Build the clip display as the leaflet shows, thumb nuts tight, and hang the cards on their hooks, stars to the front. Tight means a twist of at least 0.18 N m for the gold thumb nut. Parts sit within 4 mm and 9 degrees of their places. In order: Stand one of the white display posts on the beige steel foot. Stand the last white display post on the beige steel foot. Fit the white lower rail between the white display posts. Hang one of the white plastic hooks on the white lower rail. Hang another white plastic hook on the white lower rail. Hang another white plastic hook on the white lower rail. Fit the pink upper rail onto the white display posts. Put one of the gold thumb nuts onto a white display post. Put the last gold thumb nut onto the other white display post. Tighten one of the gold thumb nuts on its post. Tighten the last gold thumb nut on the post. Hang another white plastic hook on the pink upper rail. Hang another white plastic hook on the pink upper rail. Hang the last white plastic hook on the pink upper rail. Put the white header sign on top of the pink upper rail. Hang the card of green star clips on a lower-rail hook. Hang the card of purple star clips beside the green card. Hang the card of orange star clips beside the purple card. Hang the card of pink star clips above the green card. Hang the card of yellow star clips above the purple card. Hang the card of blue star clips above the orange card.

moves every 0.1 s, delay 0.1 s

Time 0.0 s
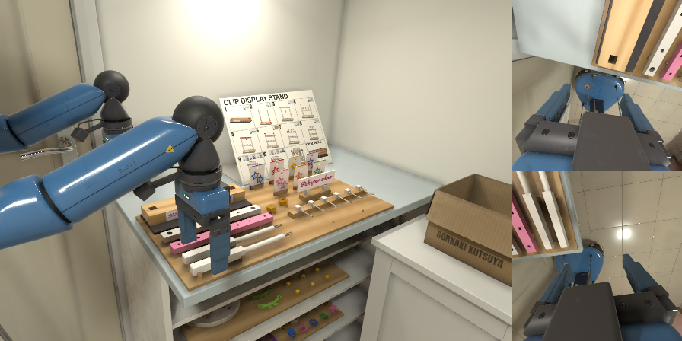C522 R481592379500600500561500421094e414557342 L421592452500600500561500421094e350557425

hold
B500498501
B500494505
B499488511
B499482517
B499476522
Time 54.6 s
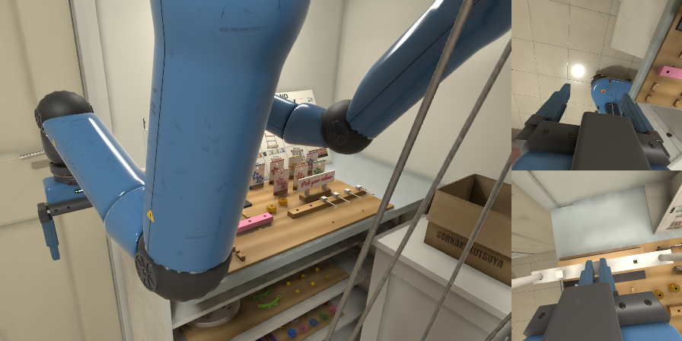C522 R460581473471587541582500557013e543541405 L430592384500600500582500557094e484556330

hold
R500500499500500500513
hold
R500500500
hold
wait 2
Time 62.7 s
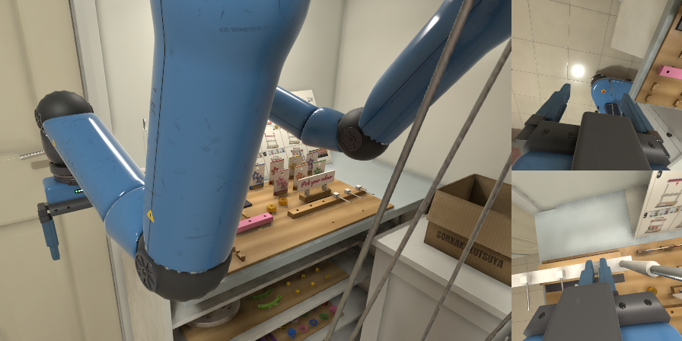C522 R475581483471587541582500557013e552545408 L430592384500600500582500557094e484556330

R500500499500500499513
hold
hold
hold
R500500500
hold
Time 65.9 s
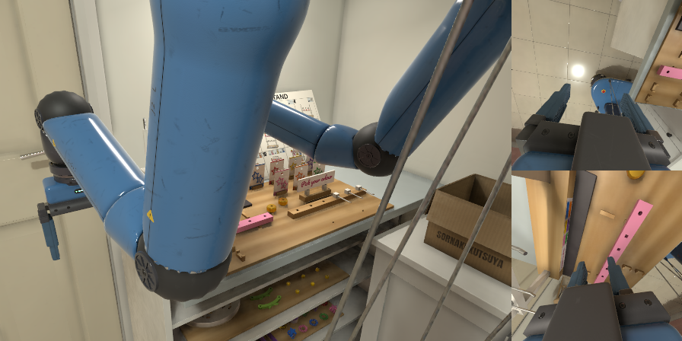C522 R484599449478597495587517454040e558550401 L430592384500600500582500557094e484556330

R500513486490514502500
R500513487490514502500
R500512487490514502500
R499512487490515503500
R499512487490514502500
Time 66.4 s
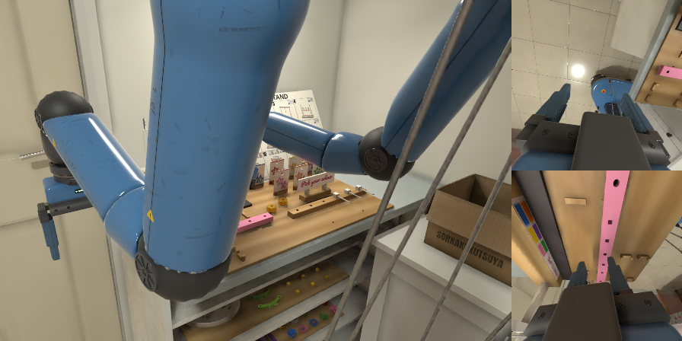C522 R484606441472594483571508430040e561551399 L430592384500600500582500557094e484556330

R499509490492511502500
R500506493494508502500
R500503496
hold
hold
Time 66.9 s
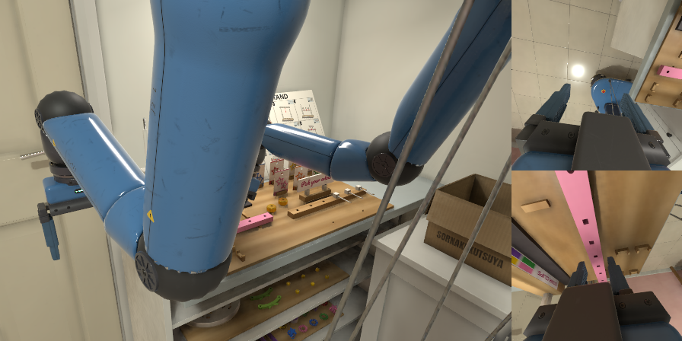C522 R484611436465591476557500418040e564553398 L430592384500600500582500557094e484556330

hold
R500504500
R500508500
R500512500
R500514499500500500460
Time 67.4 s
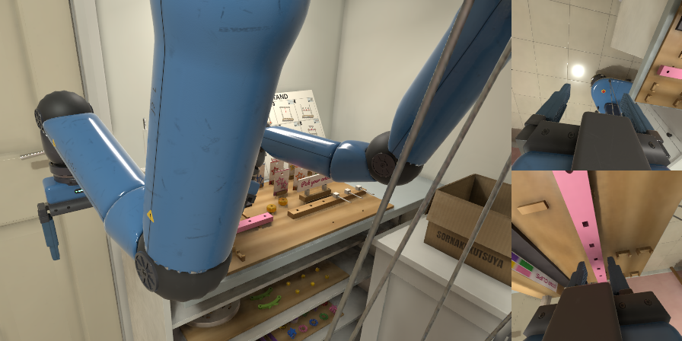C522 R483613436465591476557500418040e564553398 L430592384500600500582500557094e484556330

R500512499
R500507500
R500503500
hold
hold
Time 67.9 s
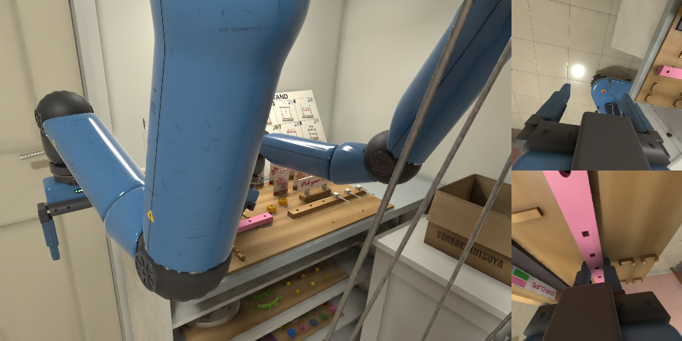C522 R483617436465591476557500418026e563552398 L430592384500600500582500557094e484556330

R500494500
R500486500
R498475502
R497467505
R493459511
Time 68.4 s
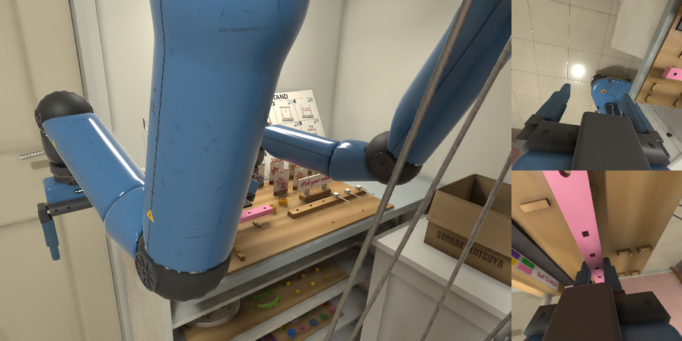C522 R483610437465591476557500418026e563553398 L430592384500600500582500557094e484556330

R490454516
R488452518
R487453519
R488453519
R488453518
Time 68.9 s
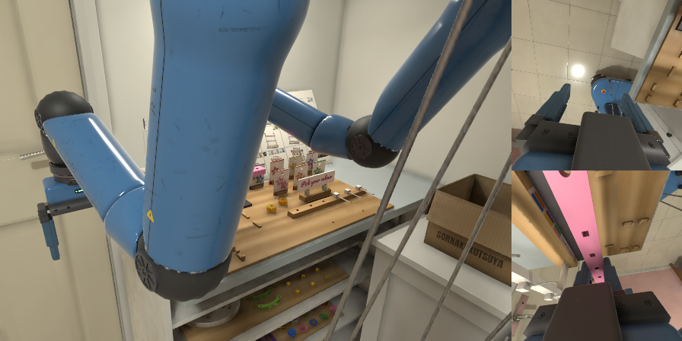C522 R477585446465591476557500418026e556548406 L429592384500600500582500557094e484556330

R488452517
R489453517
R488453518
R487455519
R485461524
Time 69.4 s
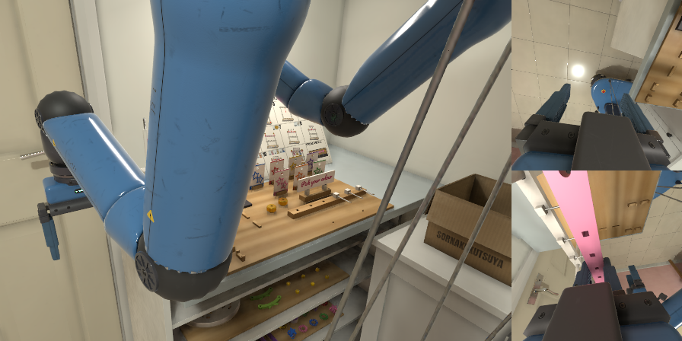C522 R470559455465591476557500418026e545536417 L430592384500600500582500557094e484556330

R482470528
R482483528
R484494525
R489500518
R494501510
